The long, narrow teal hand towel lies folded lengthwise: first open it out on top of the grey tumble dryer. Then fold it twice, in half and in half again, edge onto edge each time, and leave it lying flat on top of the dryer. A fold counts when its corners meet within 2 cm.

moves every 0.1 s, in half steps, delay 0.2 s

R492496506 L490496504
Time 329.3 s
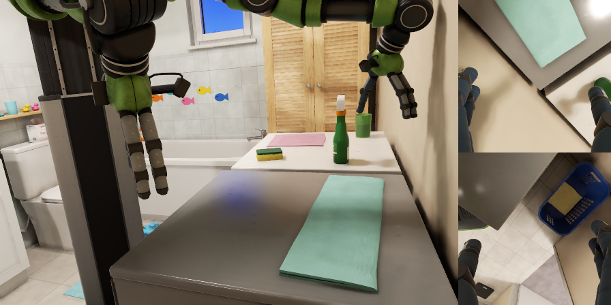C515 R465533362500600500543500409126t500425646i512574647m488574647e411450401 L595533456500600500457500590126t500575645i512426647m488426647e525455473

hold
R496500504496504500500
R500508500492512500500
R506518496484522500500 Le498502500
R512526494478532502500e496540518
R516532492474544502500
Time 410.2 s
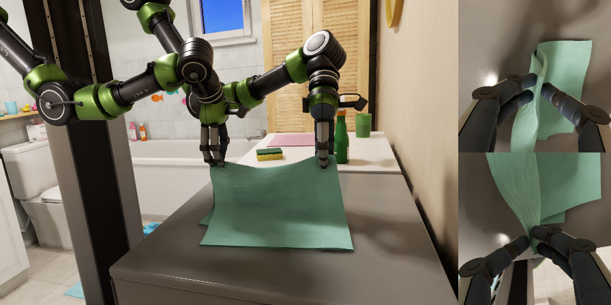C515 R489553437497600494463493408003t500486644i512504646m488509646e401510445 L547553418498600493469493405004t500515645i512495646m488492646e483519482

R517594568480492506500 L517596568480500504500
R513572554 L513574554i500506498
R506552538 L508550538
R502530522 L502528522
L500514510498500500500
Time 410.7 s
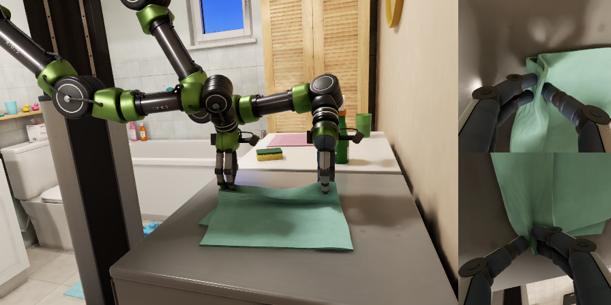C515 R494573450493598481470480407003t500486644i512504646m488509646e406508454 L551572432494598481470480407004t500515645i512495646m488493646e480523492

L498506504
hold
hold
hold
hold
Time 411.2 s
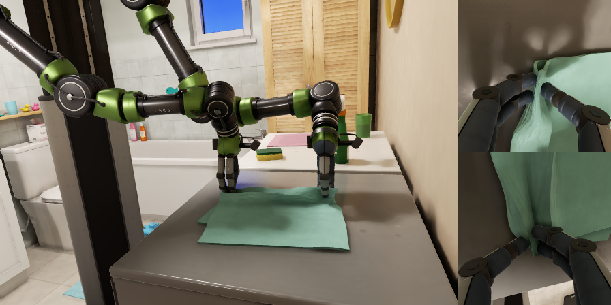C515 R494576452494598480470479407003t500486644i512504646m488509646e407507455 L552575434494598480470479407004t500515645i512495647m488493646e480523493

Rt500503499i500498498m500499499 Lt500496498i500503498m500500499
Rt500493501i500511501m500510501 Lt500506500i500490500m500489501
Rt500481501i500521500m500522501 Lt500518500i500480500m500477501
Rt500478501i500525501m500524501 Lt500521501i500474500m500474501
Ri500523500m500519500 Li500477500
Rm500510500 Li500485500
hold
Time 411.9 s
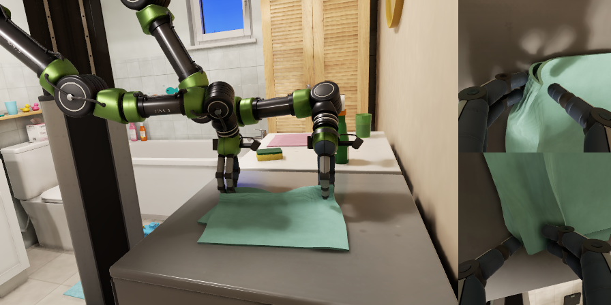C515 R494576452493598481470479407034t500472646i512521647m488526647e407507455 L552575434494598480470479407034t500528645i512479647m488475647e480523493

hold
R500490506502500498500 L498490506504500500500t500501500m500499500
R502476514506500498500 L502476514508500498500
R504458516512500496500 L502458516512498496500
R500442508518502494500 L500442508514498496500
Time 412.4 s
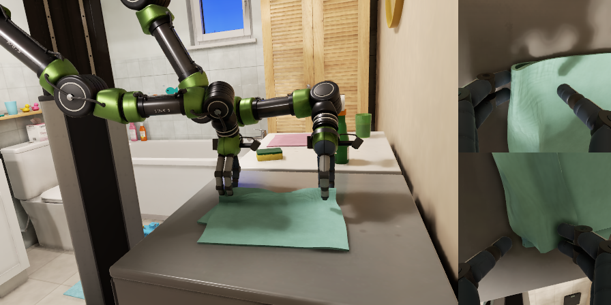C515 R494575452494598481470480407054t500464645i512535647m488535647e406507455 L552575434494598481470480407054t500536646i512465647m488465646e480523493

R498430492520506492500 L498430492514494496500
R494424474522512492500 L496422474514488498500
R490428452522520492500 L494426454512480498500
R487440434518526494500 L491438434512474500500
R481458416512534496500 L489456416510470500500
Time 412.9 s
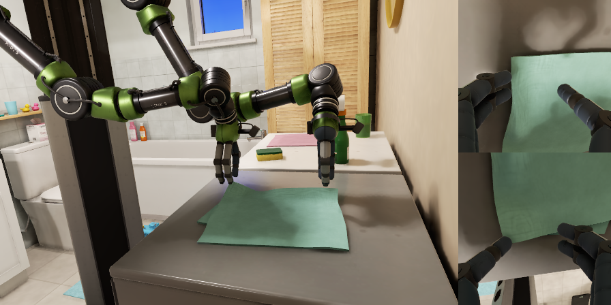C515 R495565453497600491467491406054t500464645i512535647m488535647e404509453 L552565434496599489472488405055t500537646i512465647m488465646e480523492

R477476398506540498500 L489474402510466498500
R473490386504544498500 L485488392508466498500
R471496378502546500500 L483494388508466498500
R469498376500546500500 L481498388506468498500
R467500376498546500500 L481498390504468498500
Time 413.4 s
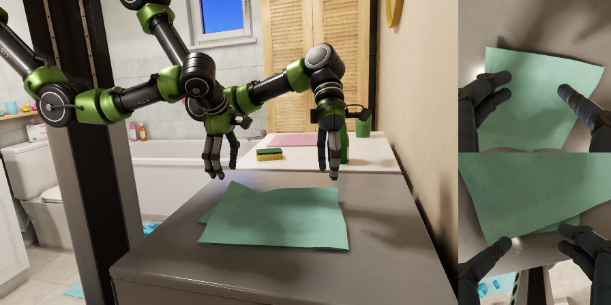C515 R492557437500600500447500415054t500464645i512535647m488535647e399512445 L551557419498600496492496400055t500537646i512465647m488465646e482520484

R467502376498546500500 L481500392504470498500
R465502376498544500500 L481500392502472498500
R465502374500544500500 L479502392502472498500
R465504374500544500500 L479502392500474498500
R471504394498538500500 L483502410500478498500
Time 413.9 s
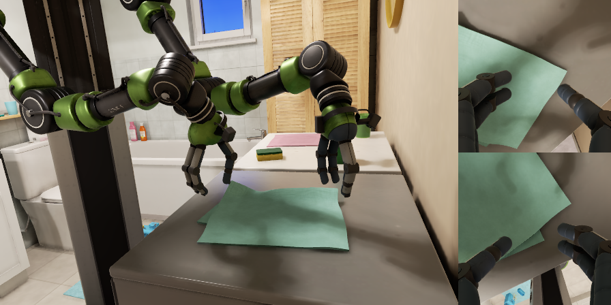C515 R486558412500600500423500436054t500464645i512535647m488535647e394513437 L548557397499600500513500401055t500537646i512465647m488465646e482515472

R479502432 L487500442
hold
hold
hold
hold
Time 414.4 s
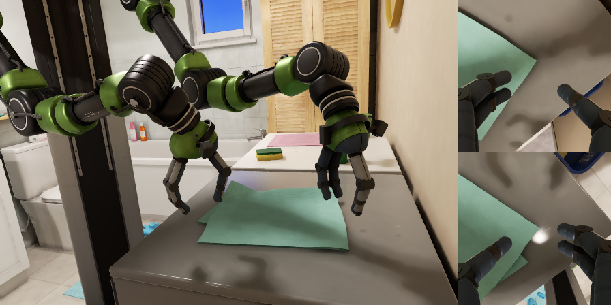C515 R481559394500600500411500454054t500464645i512535647m488535647e392512431 L545558381500600501526501403055t500537646i512465647m488465646e483510463

hold
R500520512502498498500t500497500i500503500m500503500 L496518514502504500500t500495500i500505500m500505500
R502540524502496498500 L496538528504510500500
R504558536502492496500 L496558542504514502500t500495500i500505500m500505500
R506564540500492496500 L496564548504516502500t500499500i500501500m500501500
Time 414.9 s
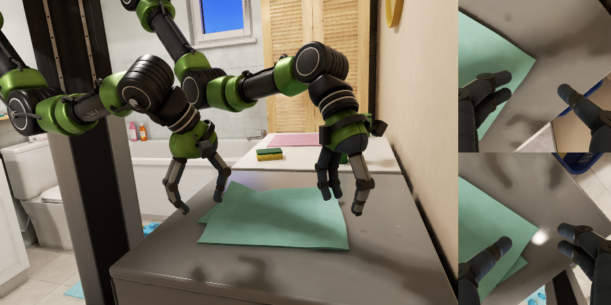C515 R481559394500600500411500454055t500463645i512535647m488536647e392513431 L545558381500600500526500403054t500536646i512465647m488465647e483510463

R508566540500492496500 L496566546504514502500t500496499i500503499m500503499
R506568536500492498500 L496568544506514500500t500497500i500503500m500503500
R502564526500494498500 L494564532504510500500m500502500
R500556518 L496556522504508500500t500494499i500505500m500504500
R500544510500498498500 L496544512t500500501i500501500m500501500
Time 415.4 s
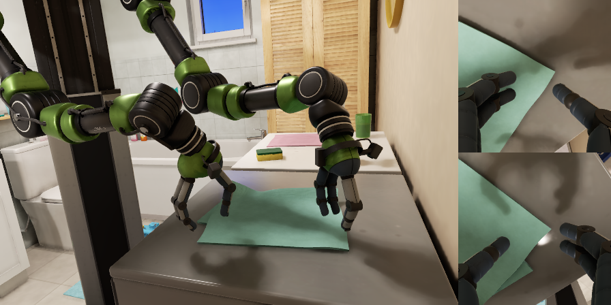C515 R483571401501600501413502450059t500461645i512538647m488538647e391514434 L545571390499600504516504401042t500530645i512471646m488471646e482513467

R498532506 L496532508t500501500
R498520504 L498518504
Li500499500
hold
Lm500499501
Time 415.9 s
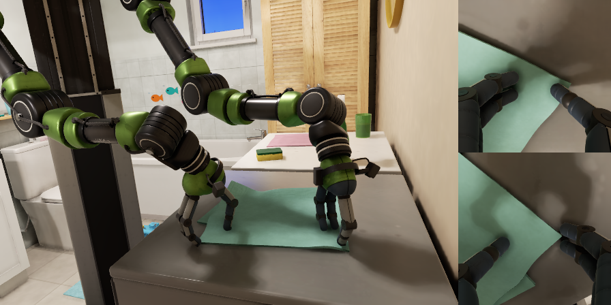C515 R484580403502600501414502448060t500461645i512538647m488538647e391514435 L545579392499600505513505401038t500528645i512473647m488473646e482514468

Lt500502501i500498500m500498501
hold
Rt500504500i500496500m500496500 Lt500497500i500504500m500503500
R498500502t500505500i500495500m500495500 L496502504t500496500m500504500
R502498502i500495500m500495500 L496502508t500495500
R502498504t500505500i500495500m500495500 L496502510t500496500i500505500m500504500
R504498504t500505500i500495500m500495500 L496502510t500496500i500505500m500504500
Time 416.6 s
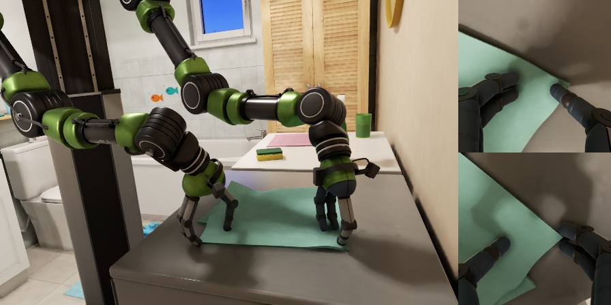C515 R484580403503600501415503448056t500463645i512535647m488536647e392514435 L545579392499600505513505401035t500526645i512475646m488474646e482513468

R504500504t500505500i500495500m500495500 L496502510t500496500i500505500m500504500
R504500504t500505500i500495500m500495500 L496502510t500496500i500505500m500504500
R504500504t500505500i500495500m500494500 L496502512t500496500i500505500m500504500
R504500506t500505500i500495500m500494500 L496502512t500496500i500505500m500504500
R504500506t500505500i500495500m500494500 L496502512t500496500i500505500
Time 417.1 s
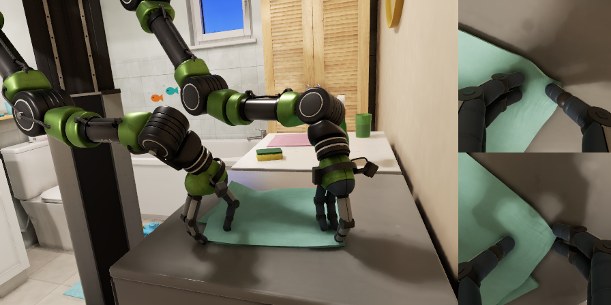C515 R485580404502600501414503448042t500468645i512528647m488528647e393513435 L545579394499600505513505401023t500520645i512481647m488479646e482515470

R504500506t500505500i500495500m500494500 L496502510t500496500i500505500m500503501
R504500504t500505500i500495500m500494500 L496502510t500496500i500505500m500503501
R504500504t500505500i500495500m500494500 L494502510t500496500i500506500m500503501
R504500504t500505500i500495500m500494500 L494502512t500495500i500506499m500504500
R504500506t500505500i500495500m500494500 L494502512t500495500i500506499m500504500
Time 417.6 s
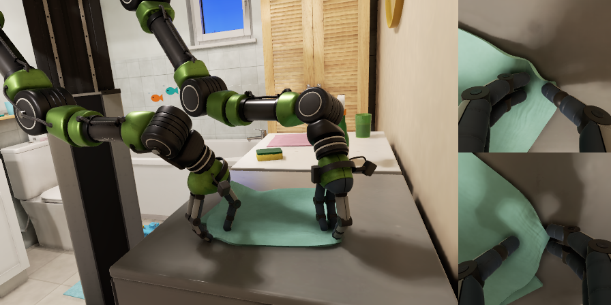C515 R486580405502600501414503448030t500474645i512522647m488521647e393513435 L545579395499600505513505401014t500517645i512486647m488484646e481515471

R504500506t500505500i500495500m500494500 Lt500499500i500507499m500504500
R504500506t500505500i500495500m500494500 Lt500500499m500504500
R504500506t500505500i500495500m500494500 Li500508499m500505500
R504500506t500505500i500495500m500494500 Li500503499m500505500
R504502506t500505500i500494500m500494500 Lm500505500
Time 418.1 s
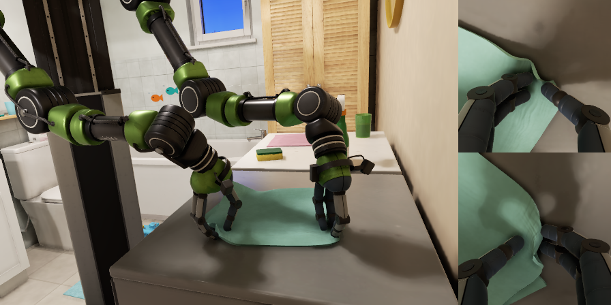C515 R488580406502600501414503448015t500480645i512514647m488512647e395512435 L544579397499600505513505401010t500517646i512490648m488489647e480516472

R504502504t500505500i500494500m500494500 Lt500499500m500506500
R504502504t500505500i500494500m500493499 Lm500506500
R504500504t500505500i500494500m500493499 Li500503499m500502499
Rt500503500i500494500 Lt500495499i500506498m500505498
R502502504t500500499i500493499m500496499 Lt500491497i500508497m500507496
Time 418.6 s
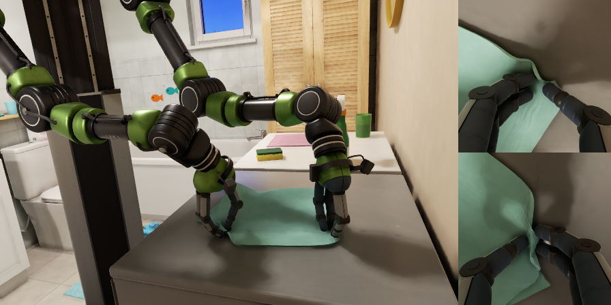C515 R489580406502600501414502448005t500485646i512508647m488507648e396511435 L544579397499600505513505401010t500518646i512491648m488492648e480516472

R500502502t500506498i500495498m500493497
Rt500510496i500493496m500491496
Rm500491496 Lm500503499
hold
R498500500 L498500502
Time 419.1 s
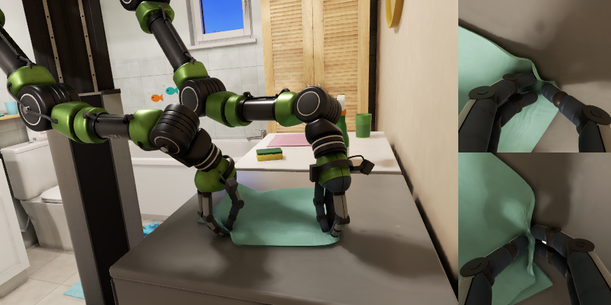C515 R489580407502600501414502448003t500485646i512505648m488505648e396511435 L544579397499600505513505401005t500516645i512491648m488498645e480516472

R498488500 L498490502
R498476500 L498476502
R498464502 L498466502
R498456502 L498458502i500508497
R496454502 L496454502
R496456502 L496454502i500503499m500501500
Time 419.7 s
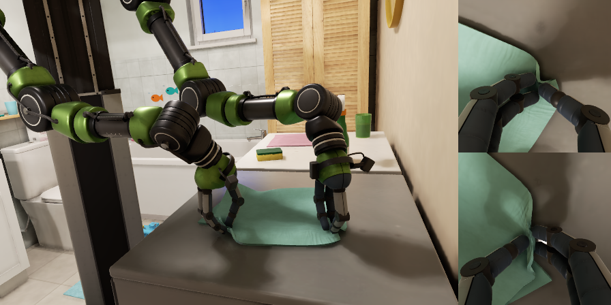C515 R490578407502600501414502448002t500485646i512505647m488505648e396511435 L544577397499600505513505401000t500512644i512495646m488499644e480517472

R496468502 L496466500t500498500
hold
hold
Li500502500m500502500
Lt500498499
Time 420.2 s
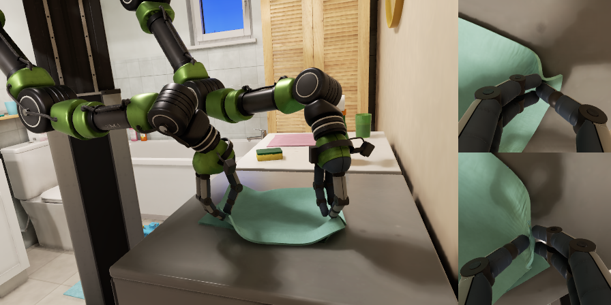C515 R489570407502600501415502448002t500485646i512505647m488505648e395512436 L544570397499600505513505401000t500510644i512499645m488499645e480517472

hold
Lt500497499i500502499m500502499
Li500502499
Lm500502499
Li500501499m500501499
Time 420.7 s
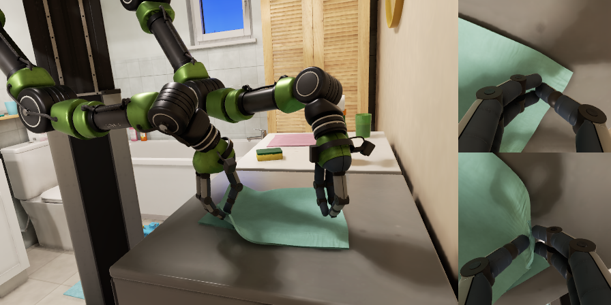C515 R490570407502600501414502448002t500485646i512505647m488505648e395512436 L544570397499600505513505401000t500510644i512500645m488500645e480516472

hold
L500502496502498500500t500501500i500496500m500496500
L506510490504494500500t500512501i500484502m500484502
L508518484506492500500t500521502i500474502m500474502
L508526482506492502500t500523501i500478501m500478501
L506528486504494500500i500480500m500479500
L502526492502496500500t500508500i500488500
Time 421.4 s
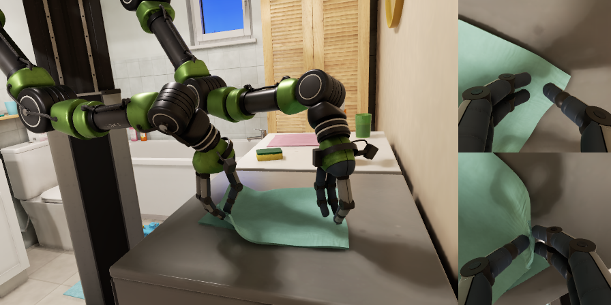C515 R489570407502600501414502448002t500485646i512505647m488505648e395512436 L545572395498600508516508402023t500523645i512483647m488483647e481515470

L500524498m500492500
L498522500
L498520502
L496520502
L498516502
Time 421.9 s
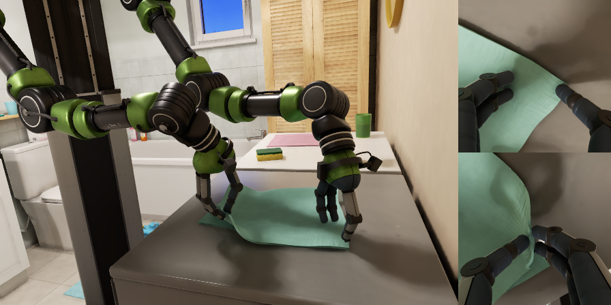C515 R490570407502600501414502448002t500485646i512505647m488505648e395512436 L546577394498600509518509402050t500534645i512468647m488467646e483513468

hold
hold
R498498500
hold
hold
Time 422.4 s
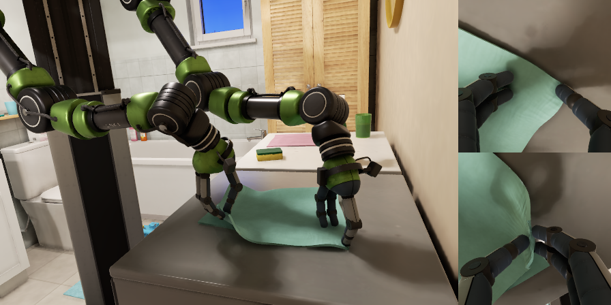C515 R489570407502600501415502448002t500485646i512505647m488505648e395512436 L546579394498600509518509402050t500534645i512467647m488467646e483513467

hold
L496502502
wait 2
Li500499500
Lt500496500i500505499m500505500
L496502504502500500500i500505500
L496502508t500495500
L496502510504500502500t500495500i500505500m500505500
L494502512504500502500t500495500i500505500m500505500
L494502512506500502500i500505500m500505500
L494502512t500496500i500505500m500505500
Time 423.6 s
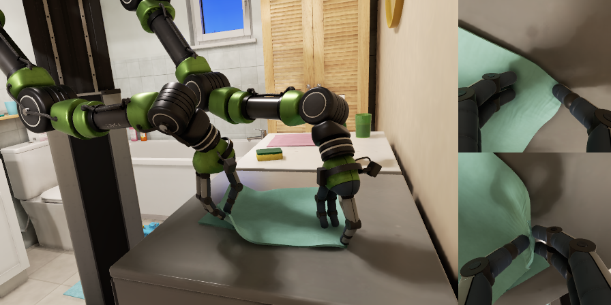C515 R490570407502600501415502448002t500485646i512505647m488505648e395512436 L546580394498600509518509402041t500530645i512471647m488470646e483513468

L494502510506500500500t500496500i500505500m500505500
L494502510506500500500t500496500i500505500m500505500
L494502510508500502500t500496500i500505500m500505500
L496502512508500502500t500496500i500505500m500505500
L496502512t500496500i500505500m500505500
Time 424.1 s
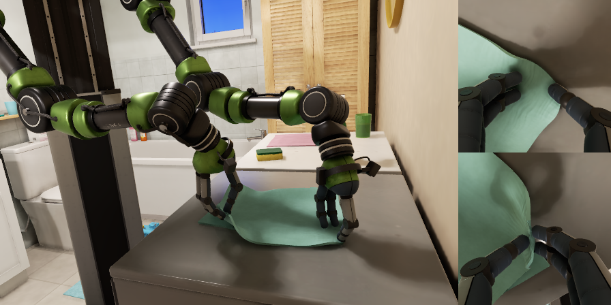C515 R490570407502600501414502448002t500485646i512505647m488505648e395512436 L546579396497599512518513402030t500524645i512478647m488477646e483513467

L496502512506500500500t500496500i500505500m500505500
L494502512t500496500i500505500m500505500
L494502512t500496500i500505500m500505500
L494502512t500496500i500506500m500505500
L494502512t500496500i500506500m500505500
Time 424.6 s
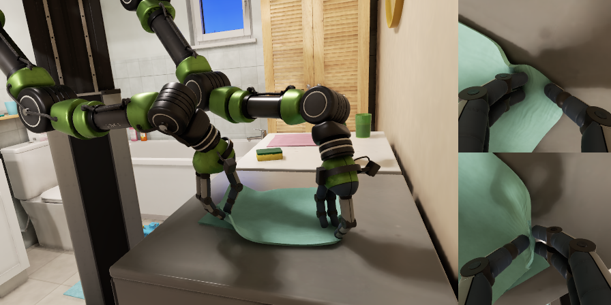C515 R490570407502600501414502448002t500485646i512505647m488505648e395512436 L546579397497599516518516403019t500520645i512484647m488482647e483512467

L494502512t500495500i500506500m500505500
Lt500495500i500506499m500506500
Lt500495500i500507499m500506500
Lt500494500i500507500m500506500
Lt500494500i500506500m500507500
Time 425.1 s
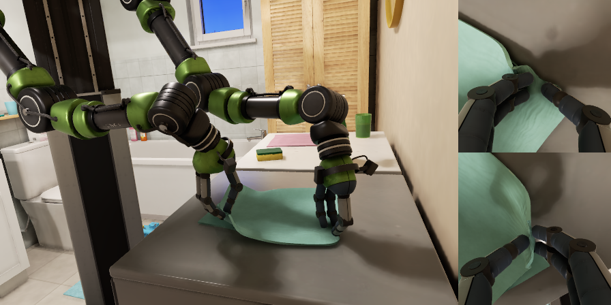C515 R490570407502600501415502448002t500485646i512505647m488505648e395512436 L545579399497599517518517403009t500516646i512491647m488488647e483513468

Lt500494499i500506499m500507499
Lt500493499m500502499
Lt500493499
Lt500493499
Lt500497498m500505498
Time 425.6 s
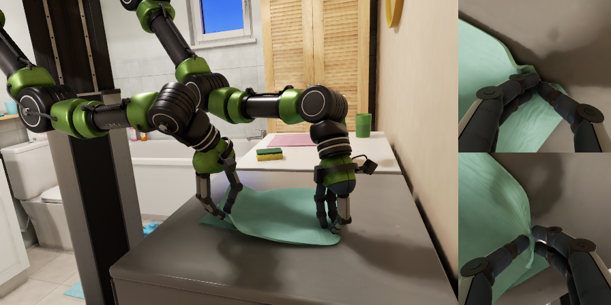C515 R489570407502600501415502448002t500485646i512505647m488505648e395512436 L545579399497599517518517403000t500510646i512498647m488491648e483513468

L496502502t500494497i500505498m500508497
L496492504t500492496i500507497m500510497
L496482502
L496470502
L496464502
L496460502
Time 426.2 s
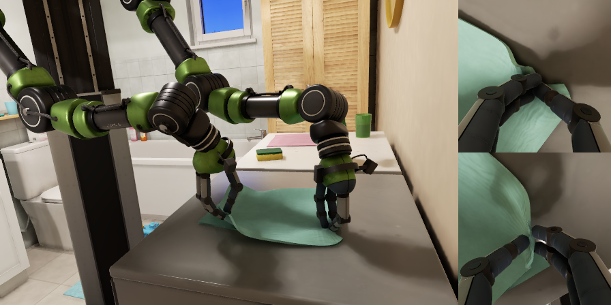C515 R490570407502600501415502448002t500485646i512505647m488505648e395512436 L545579400497599517518517403000t500506645i512499647m488495646e483513468

L496460502
L498470502
Lt500497498i500500498m500501499
hold
Lt500496498i500501498m500502499
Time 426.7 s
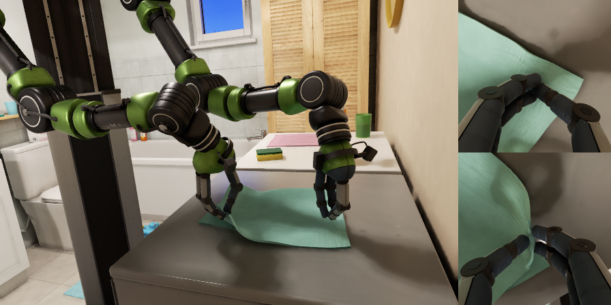C515 R490570407502600501414502448002t500485646i512505647m488505648e395512436 L545572400497599517518517403000t500506645i512499647m488497646e482514469

Lt500498500i500501500m500501500
Lt500498500i500501500
L496496500m500501500
L496496496498494500500t500505500i500495500m500495500
L496498492496488498500t500518501i500481501m500484501
L498498490494482498500t500523501i500476501m500479501
L498500488492480496500t500525500i500479500m500475500
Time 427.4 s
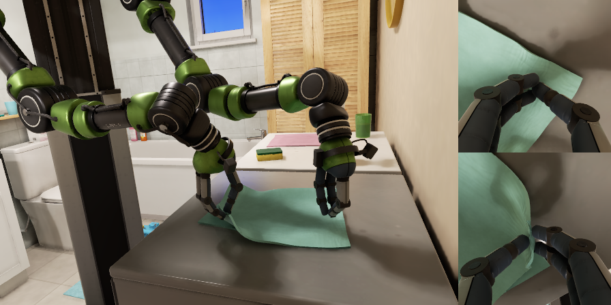C515 R490570407502600501415502448002t500485646i512505647m488505648e395512436 L545571399497599517518517403000t500506645i512496646m488495646e482514469

L498498488492478498500i500483500m500482500
L498500488492478498500i500489499
L498500488492478498500t500503500
L498502488494480498500
L498504488494482498500i500499500
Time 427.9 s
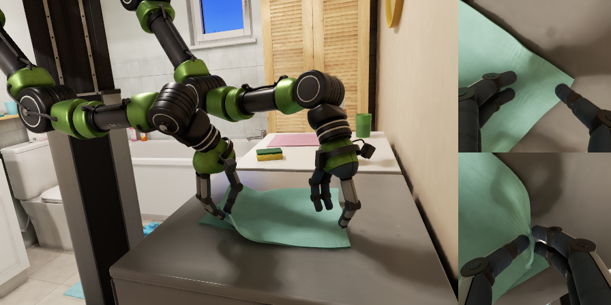C515 R490570407502600501414502448002t500485646i512505647m488505648e395512436 L545571397496599512531512406049t500534645i512469647m488468647e481515469

L496506490496486498500
L496512494496490498500
L496516498
L498520500
L498520502
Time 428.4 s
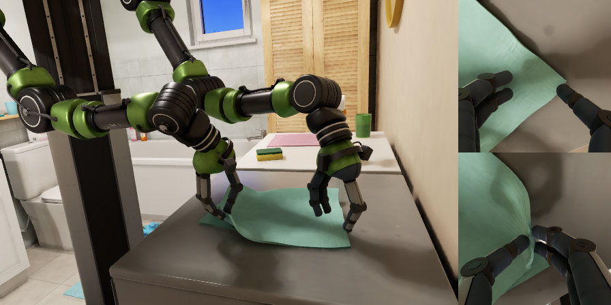C515 R490570407502600501414502448002t500485646i512505647m488505648e395512436 L545573395496600508542509410052t500535646i512466646m488467647e480515469

L498522502
L498520500
L496522500
L496520500
L496514500
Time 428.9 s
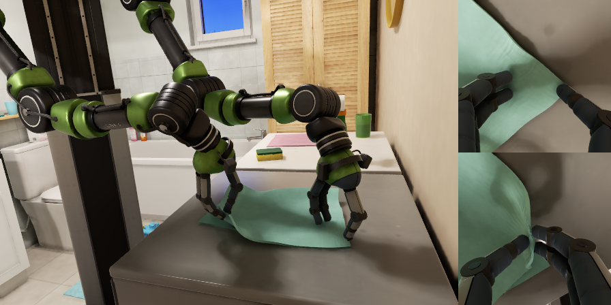C515 R490570407502600501415502448002t500485646i512505647m488505648e395512436 L545577394496600507543508410052t500535646i512466646m488467647e480515469

hold
hold
hold
L496504504t500497500i500503500m500504500
L494504506502500502500t500495500i500505500m500505500
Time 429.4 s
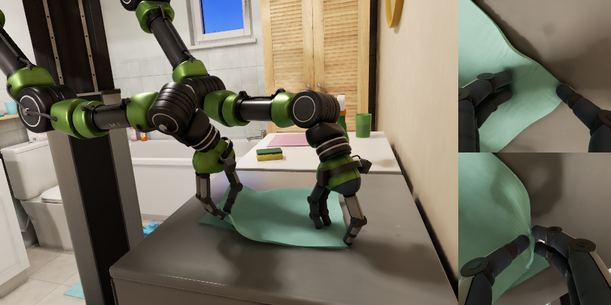C515 R489570407502600501415502448002t500485646i512505647m488505648e395512436 L545580394496600507543508410052t500535645i512466647m488466647e480515469

L492504510
L492504510504500502500t500495500i500505500m500505500
L492504512t500495500i500505500m500506500
L492504512504500502500t500495500i500505500m500506500
L492506512504500502500t500495500i500505500m500506500
L492504512506500502500t500495500i500505500m500506500
